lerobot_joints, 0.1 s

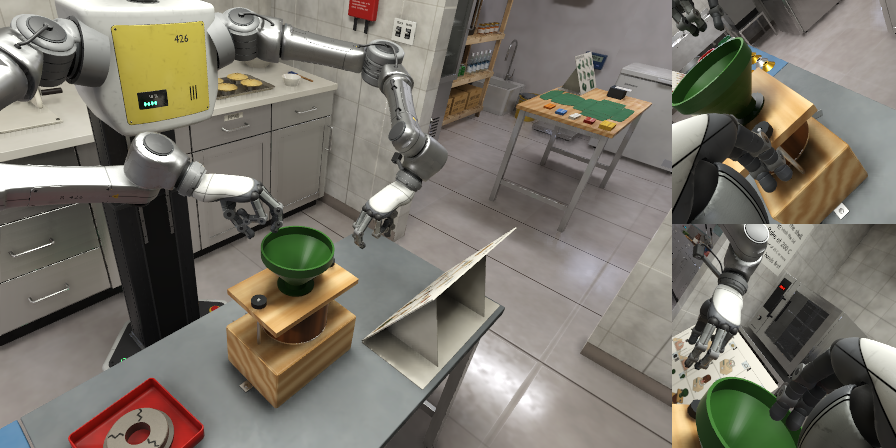R joints 59 63 -85 133 -1 -40 80, 546 -55 377, 31 29 -90, 64 64 43, 35, tips 15 26 134, 26 76 136, 7 78 135, -11 43 69. L joints 67 60 -76 91 121 -58 -70, 620 238 265, 0 0 -100, 18 98 0, 69, tips 12 -8 134, 26 -94 135, 6 -94 135, -11 -43 71. Torso joints 887. Base. Camera 1096 -489 865, -53 64 -56, 72 68 10
{"right_j1.pos": 59.2, "right_j2.pos": 63.0, "right_j3.pos": -84.8, "right_j4.pos": 133.0, "right_j5.pos": -1.0, "right_j6.pos": -40.1, "right_j7.pos": 80.0, "right_grip.pos": 33, "right_thumb_x.pos": 14.5, "right_thumb_y.pos": 26.2, "right_thumb_z.pos": 134.3, "right_index_x.pos": 25.6, "right_index_y.pos": 76.3, "right_index_z.pos": 135.6, "right_middle_x.pos": 7.0, "right_middle_y.pos": 77.6, "right_middle_z.pos": 135.4, "right_ring_x.pos": -10.8, "right_ring_y.pos": 43.4, "right_ring_z.pos": 69.1, "left_j1.pos": 66.8, "left_j2.pos": 60.4, "left_j3.pos": -76.0, "left_j4.pos": 91.1, "left_j5.pos": 121.0, "left_j6.pos": -58.4, "left_j7.pos": -70.4, "left_grip.pos": 67, "left_thumb_x.pos": 11.7, "left_thumb_y.pos": -8.4, "left_thumb_z.pos": 133.7, "left_index_x.pos": 25.9, "left_index_y.pos": -94.1, "left_index_z.pos": 135.3, "left_middle_x.pos": 6.4, "left_middle_y.pos": -93.7, "left_middle_z.pos": 134.9, "left_ring_x.pos": -10.8, "left_ring_y.pos": -43.5, "left_ring_z.pos": 71.1, "t1.pos": 886.8, "forward.pos": 0.0, "left.pos": 0.0, "turn_left.pos": 0.0}

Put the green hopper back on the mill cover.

{"right_j1.pos": 63.1, "right_j2.pos": 66.1, "right_j3.pos": -86.0, "right_j4.pos": 135.1, "right_j5.pos": 4.9, "right_j6.pos": -40.6, "right_j7.pos": 78.9, "right_grip.pos": 52, "right_thumb_x.pos": 12.5, "right_thumb_y.pos": 15.1, "right_thumb_z.pos": 134.2, "right_index_x.pos": 25.6, "right_index_y.pos": 86.3, "right_index_z.pos": 135.5, "right_middle_x.pos": 7.0, "right_middle_y.pos": 88.6, "right_middle_z.pos": 135.3, "right_ring_x.pos": -10.8, "right_ring_y.pos": 43.7, "right_ring_z.pos": 70.5, "left_j1.pos": 66.9, "left_j2.pos": 60.4, "left_j3.pos": -76.0, "left_j4.pos": 91.1, "left_j5.pos": 121.0, "left_j6.pos": -58.4, "left_j7.pos": -70.3, "left_grip.pos": 67, "left_thumb_x.pos": 11.5, "left_thumb_y.pos": -8.3, "left_thumb_z.pos": 133.6, "left_index_x.pos": 25.8, "left_index_y.pos": -93.9, "left_index_z.pos": 135.3, "left_middle_x.pos": 6.4, "left_middle_y.pos": -93.9, "left_middle_z.pos": 134.9, "left_ring_x.pos": -10.7, "left_ring_y.pos": -43.8, "left_ring_z.pos": 71.5, "t1.pos": 886.7, "forward.pos": -0.1, "left.pos": -0.2, "turn_left.pos": 0.0}
